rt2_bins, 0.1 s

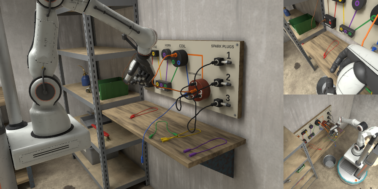R 478 73 1029, -45 35 -82, 83 49 -25, 7, tips 24 46 154, 25 88 157, 9 62 105, -14 57 94, -30 56 84. Base. Camera -118 -1049 1315, 49 83 -26, 85 -52 -7

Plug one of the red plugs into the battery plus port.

0 128 143 118 129 124 143 241 128 128 128 128 128 128 128 128 128 128 128 128 128 128 128 128 128 128
